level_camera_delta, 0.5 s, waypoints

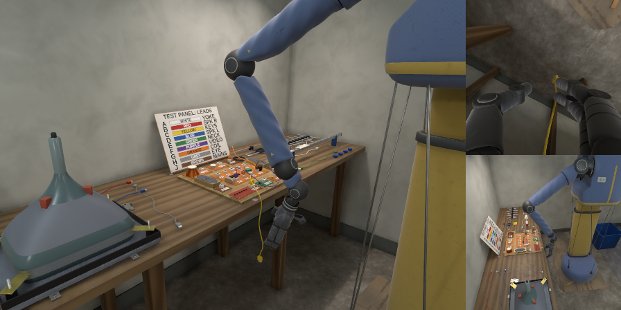R 160 683 1059, -32 92 22, -24 15 -96, 43, tips 0 -33 177, 15 31 179, -15 32 178. Base. Camera 1232, 0 29 96, 100 0 0

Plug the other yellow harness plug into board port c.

R478527511521437488501t500500500i500500500m500500500 B500500500
